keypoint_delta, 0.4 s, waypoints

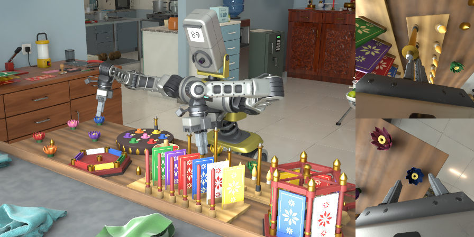R -374 614 2179, -21 98 0, 0 0 100, 70. L 82 567 1519, 11 98 -17, 82 1 57, 6. Base. Camera 680, 0 29 96, 100 1 0

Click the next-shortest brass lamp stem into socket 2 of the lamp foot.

R500500500500500500499500500 L501450536491500494498500504 B500500500
